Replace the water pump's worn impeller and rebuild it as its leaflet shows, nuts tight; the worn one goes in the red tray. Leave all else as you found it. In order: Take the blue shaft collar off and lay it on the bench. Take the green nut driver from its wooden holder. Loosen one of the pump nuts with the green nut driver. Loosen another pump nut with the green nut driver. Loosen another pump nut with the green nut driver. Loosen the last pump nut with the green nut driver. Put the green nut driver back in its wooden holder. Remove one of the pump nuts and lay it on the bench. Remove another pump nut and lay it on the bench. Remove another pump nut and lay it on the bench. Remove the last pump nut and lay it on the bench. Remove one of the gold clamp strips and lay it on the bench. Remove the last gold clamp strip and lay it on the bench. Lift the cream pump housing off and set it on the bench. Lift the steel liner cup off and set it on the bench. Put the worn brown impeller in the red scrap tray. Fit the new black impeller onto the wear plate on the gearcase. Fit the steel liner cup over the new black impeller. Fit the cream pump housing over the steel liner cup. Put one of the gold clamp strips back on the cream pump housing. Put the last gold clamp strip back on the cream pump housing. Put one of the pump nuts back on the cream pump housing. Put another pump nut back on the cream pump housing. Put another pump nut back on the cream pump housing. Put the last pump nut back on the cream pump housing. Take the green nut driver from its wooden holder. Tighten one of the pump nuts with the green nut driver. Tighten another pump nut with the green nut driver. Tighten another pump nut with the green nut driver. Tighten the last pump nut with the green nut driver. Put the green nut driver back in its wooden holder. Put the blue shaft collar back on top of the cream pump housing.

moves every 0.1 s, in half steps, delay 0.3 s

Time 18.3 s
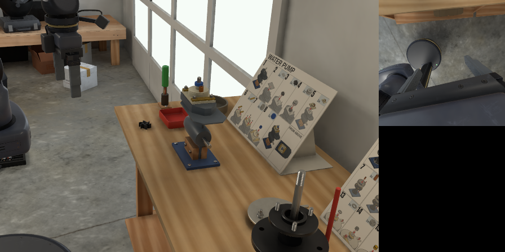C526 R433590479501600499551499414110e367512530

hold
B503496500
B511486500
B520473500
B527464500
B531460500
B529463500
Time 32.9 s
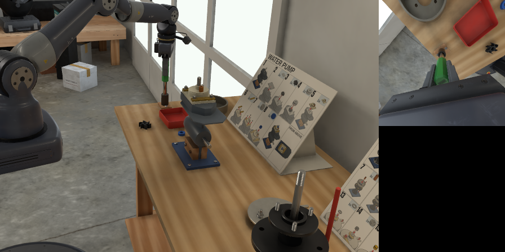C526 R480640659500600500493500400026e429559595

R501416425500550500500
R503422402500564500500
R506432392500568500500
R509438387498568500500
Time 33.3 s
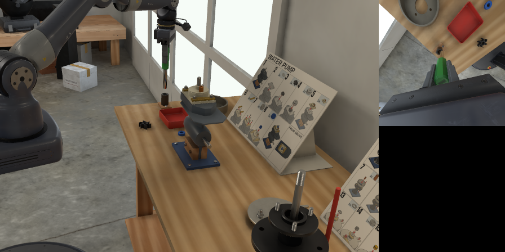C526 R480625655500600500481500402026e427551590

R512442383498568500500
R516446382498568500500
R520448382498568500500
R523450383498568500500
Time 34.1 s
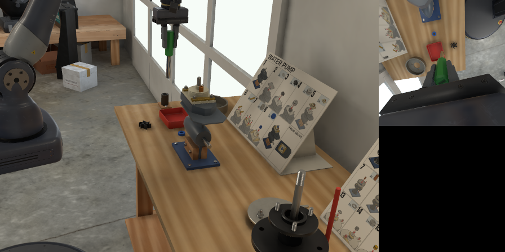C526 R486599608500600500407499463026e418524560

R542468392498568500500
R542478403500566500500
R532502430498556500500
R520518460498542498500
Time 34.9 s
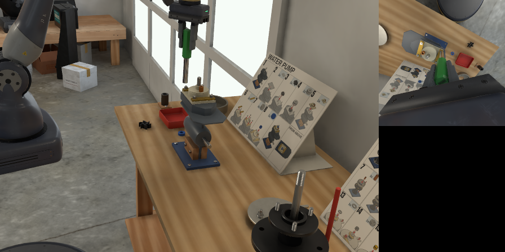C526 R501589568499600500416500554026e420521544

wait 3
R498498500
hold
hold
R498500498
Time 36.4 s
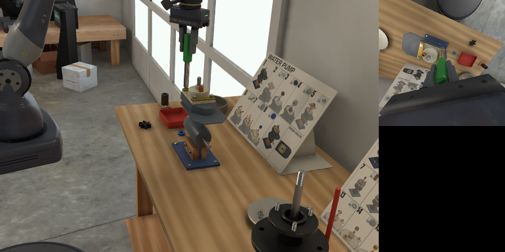C526 R501592568500600499417500556026e420521544

hold
hold
R500500498500478502500
R500496498502450502500
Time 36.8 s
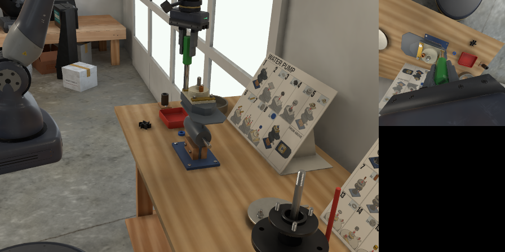C526 R501593567500600500418500557026e420521544

R498496498502420500500
R498494498502396500500
R498494498500386500500
R500496498502384502500
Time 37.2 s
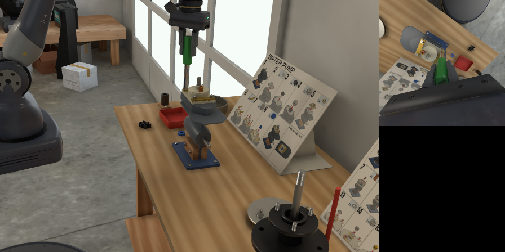C526 R501593567500600500406500535026e421521544

R500498500502382502500
R500498500500384502500
R498498500500384500500
R498498498502384500500
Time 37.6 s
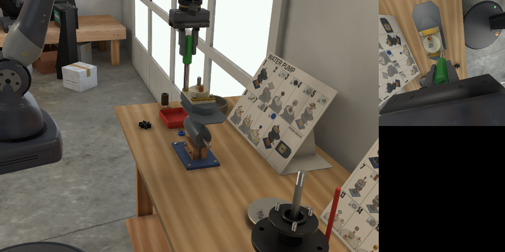C526 R501593567500600500412500453026e420521544

R498498498502382500500
R500498500502384502500
R500498500500382502500
R498498500502384500500
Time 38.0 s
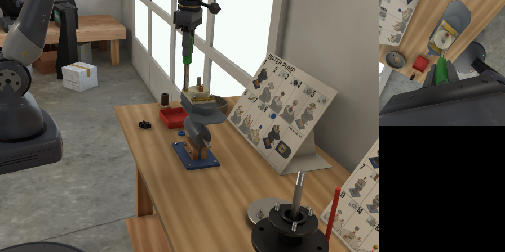C526 R501593567500600500478500402026e420521544

R498498500502384500500
R498498500502384500500
R498498500502382500500
R498498500502384500500
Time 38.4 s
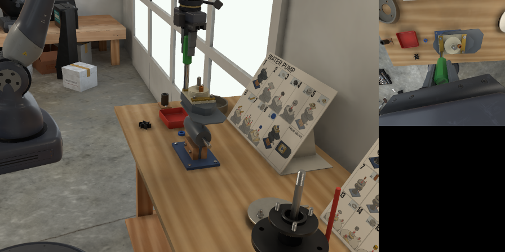C526 R501593567500600500560500420026e421521544

R498498500502384502500
R498498500502384502500
R498498500502384500500
R496498501502384500500
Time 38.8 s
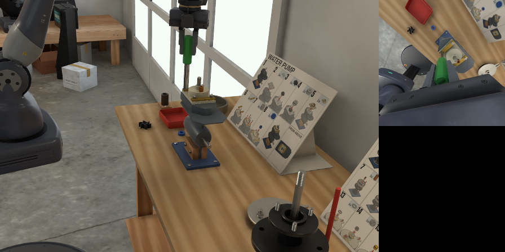C526 R501593568500600500600500495026e420521544

R498498498502384502500
R498498498502384502500
R498498498502382502500
R498496498502394500500
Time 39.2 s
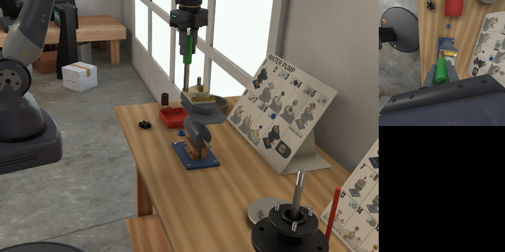C526 R501593568500600499569500573026e420521544

R498490498502436500500
R498484500500490500500
R498486500500550500500
R498494500500596500500
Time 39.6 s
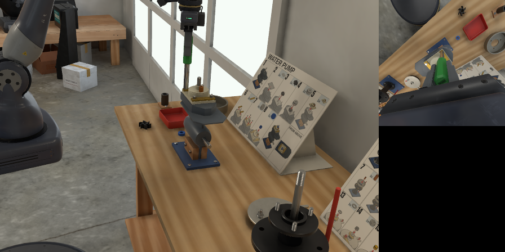C526 R501593567500600500495500600026e420521544

R500498498500612500500
R500498498498614500500
R500498498498618500500
R498498500500618500500
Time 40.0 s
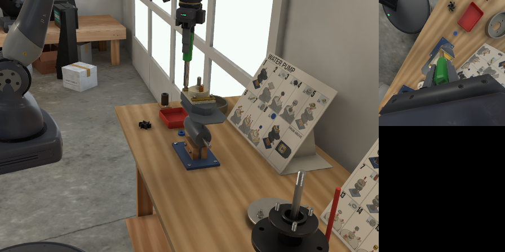C526 R501591568500600500539500592026e420521544

R498498500500618498500
R500498498498616498500
R500498498498616500500
R500498498500618500500
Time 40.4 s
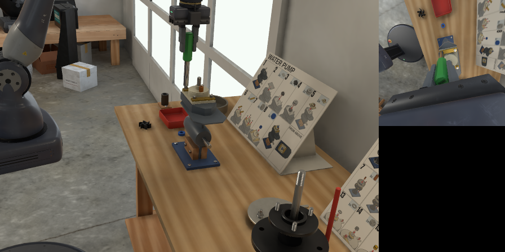C526 R501591568500600500596500528026e420521544

R500498498500620500500
R498498498500620500500
R498498498500618500500
R500498498498616498500
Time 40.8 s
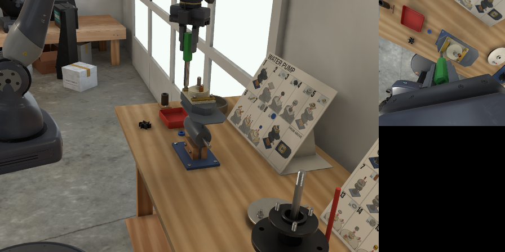C526 R501591568500600500583500445026e420521544

R500498498498616500500
R498498498500618500500
R497498496500620498500
R498498498498618498500
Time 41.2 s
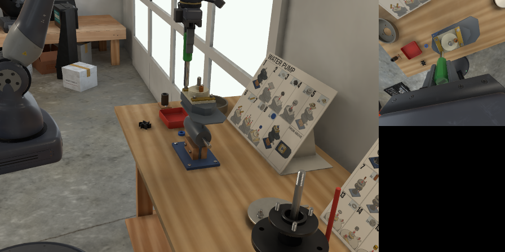C526 R501591567500600500511500401026e420521544

R498498498498616500500
R498498498500618500500
R498498498500620498500
R498498498500616498500
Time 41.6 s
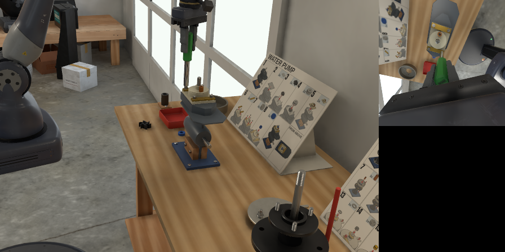C526 R501591567500600500430500428026e420521544

R498498500500618500500
R498498500498608500500
R498498500498570500500
R498498498500526498500
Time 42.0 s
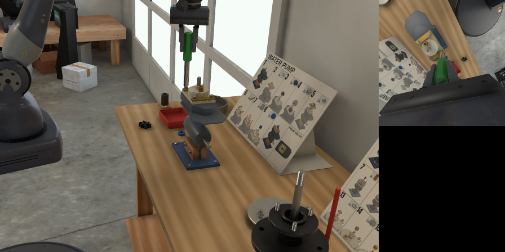C526 R501591567500600500400500508026e420521543

hold
R498498498500500500500
hold
hold
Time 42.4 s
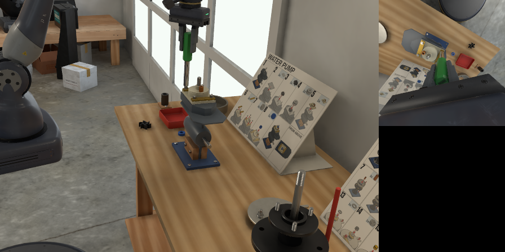C526 R501591567500600500413500549026e420521544

R498500498
R498504498
R498508498
R500510498500492500500
R500506498500452500500
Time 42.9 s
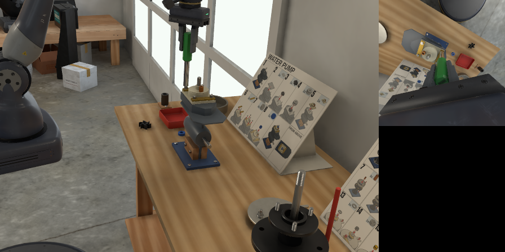C526 R501591567500600500413500548026e420521544

R500500498500408502500
R500498498500386502500
R498498498502382502500
R498498498502380502500
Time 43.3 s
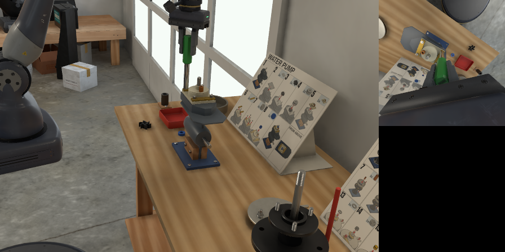C526 R501593567500600500406500535026e420521544

R498498500500380502500
R498498500500384502500
R500498500502382502500
R500498498502380502500
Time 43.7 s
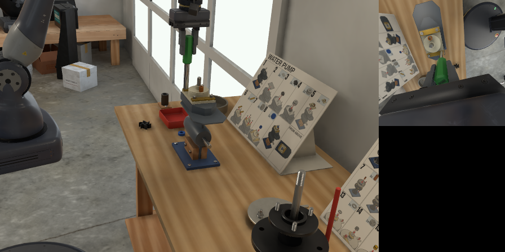C526 R501593567500600500413500451026e420521544

R498498500502380502500
R498498500502380500500
R498498500502380500500
R498498500502382500500
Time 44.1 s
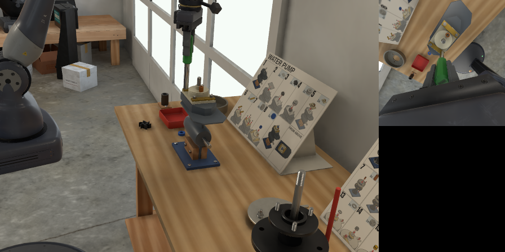C526 R501593567500600500482500402026e421521544

R498498500502382502500
R498498500502382502500
R498498500502380502500
R498498500502380500500
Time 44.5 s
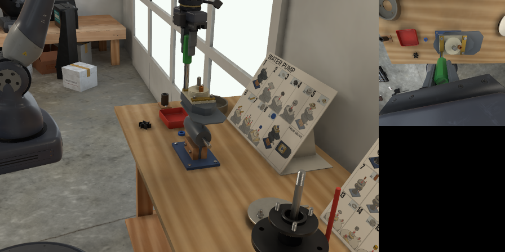C526 R501593567500600500565500424026e421521544

R496498499502382500500
R498498498502380502500
R498498498502380502500
R498498498502380502500
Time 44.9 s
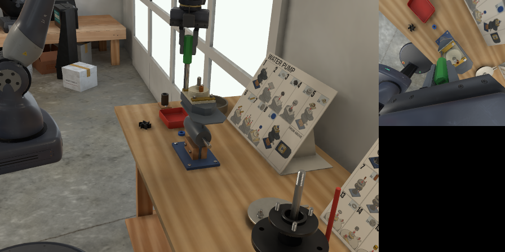C526 R501592568500600500600500502026e421521544

R496498499502382500500
R498498498502380502500
R498498498502390502500
R498490498502436502500
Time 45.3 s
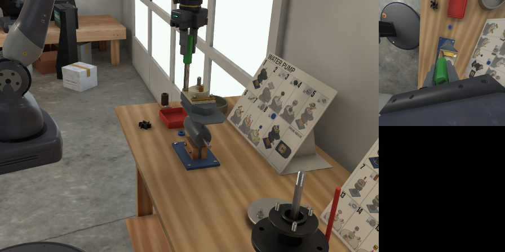C526 R501592568500600500561500579026e420521544

R498484500500490500500
R498486500500550500500
R498494500500594500500
R498496498498612500500
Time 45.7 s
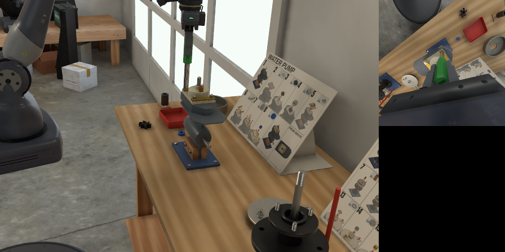C526 R501592567500600500494500600026e420521544

R500498498498618500500
R500498500498618498500
R500498500498616498500
R498498500500616498500
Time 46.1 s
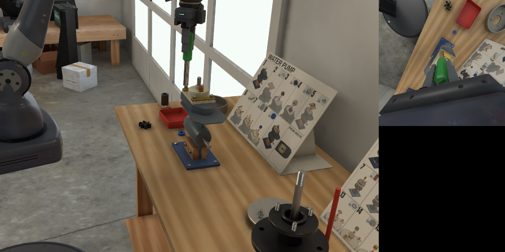C526 R501590568499600500549500587026e420521544

R500498498500618500500
R499498496500618500500
R500500498498616500500
R498498498498618500500
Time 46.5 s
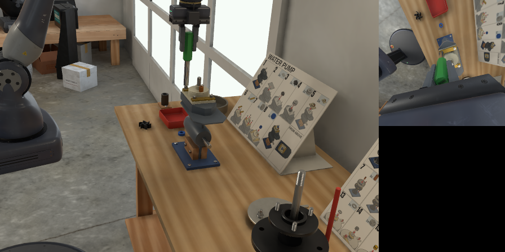C526 R501590568500600500598500518026e420521544

R498498498500618500500
R500498498500616498500
R500498498498618498500
R498498498498618500500
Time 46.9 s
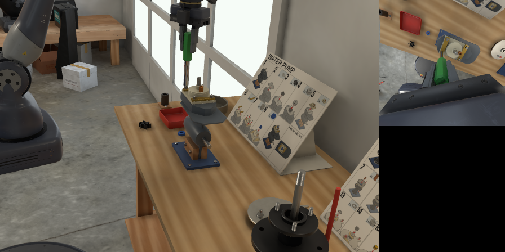C526 R501590568500600500577500436026e420521544

R498498498500618500500
R498498498500620498500
R498498498500618498500
R498498498500616500500
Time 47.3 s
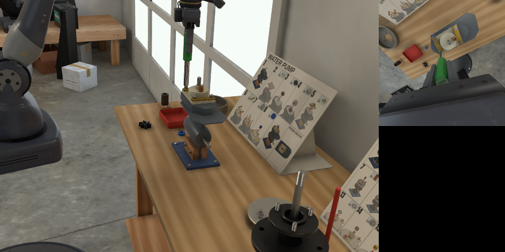C526 R501590567500600500500500400026e420521544

R498498498500618500500
R498498498498620500500
R498498498498618498500
R498498500498618498500
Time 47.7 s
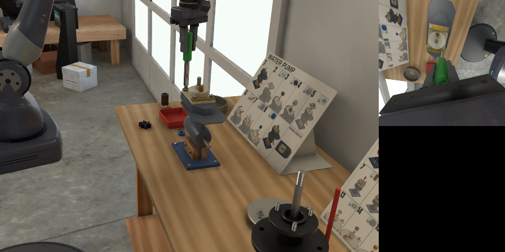C526 R501590567500600500423500436026e420521544

R498498500500608498500
R498498498500570500500
R498498498500524500500
R500498498500504500500
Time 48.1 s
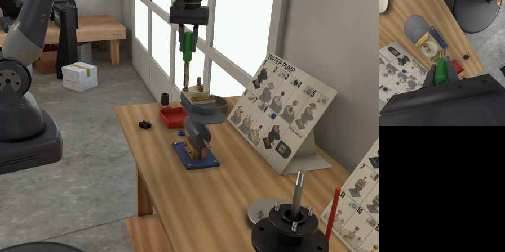C526 R501590567500600500402500519026e420521544

hold
hold
R498500500
R498504500500502500500
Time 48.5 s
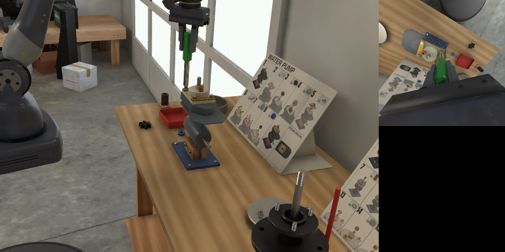C526 R501590567500600500412500548026e420521544

R498508498
R498510498500492500500
R498506498502450500500
R498500498502406502500
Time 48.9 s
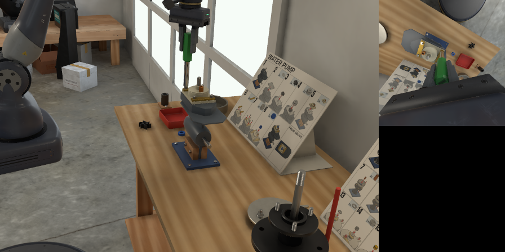C526 R501591567500600500413500549026e420521544

R500498498502386502500
R500498500500382502500
R498498500500382502500
R498498498502382500500
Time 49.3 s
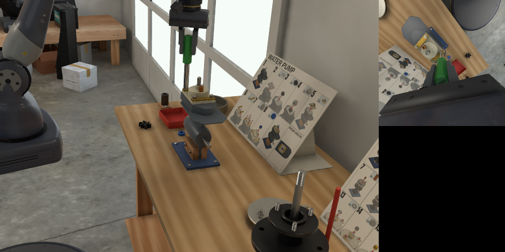C526 R501592567500600500400500504026e420521544

R498498498502380502500
R500498500502380502500
R500498500500380502500
R498498500502382500500
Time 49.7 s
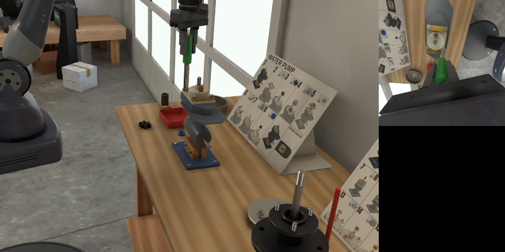C526 R501592567500600500433500426026e420521544

R498498500502384500500
R498498500502382500500
R498498500502382502500
R498498500502382502500
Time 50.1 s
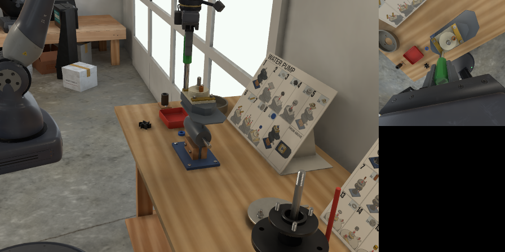C526 R501592567500600500516500401026e421521544

R498498500502382500500
R498498500502382500500
R498498500502382502500
R498498500502380502500
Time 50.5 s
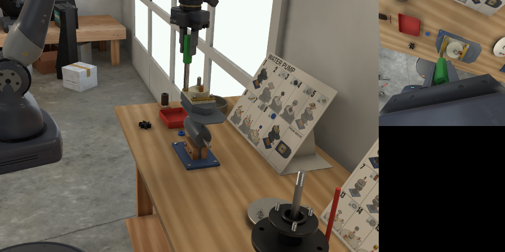C526 R501592568500600500586500449026e421521544

R498498498502380500500
R496498499502382500500
R498498498502380502500
R498498498502380502500
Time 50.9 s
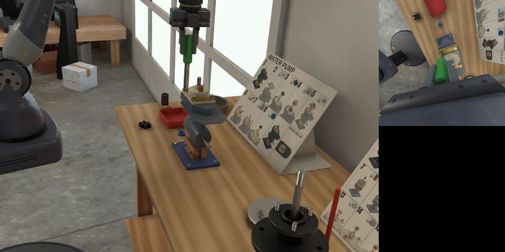C526 R501592568500600500594500535026e421521544

R498498498502382502500
R498496498502392500500
R498490498502434500500
R498484500500488500500
